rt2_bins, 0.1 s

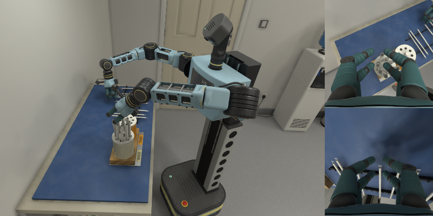R 493 -406 57, -8 22 -97, -39 -90 -18, 14, tips 19 -15 131, 19 15 131, -19 15 131, -19 -16 131. L 564 69 277, 40 -50 -77, -78 -63 0, 19, tips 19 18 131, 19 -18 131, -19 -18 131, -19 18 131. Base. Camera 668 727 795, -35 -73 -58, -92 39 7

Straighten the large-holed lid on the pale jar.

0 128 128 128 128 128 128 223 128 128 128 128 128 128 128 128 128 128 128 128 128 128 128 128 128 128 211 128 128 128 128 128 128 128 128 128 128 128 128 128 128 128
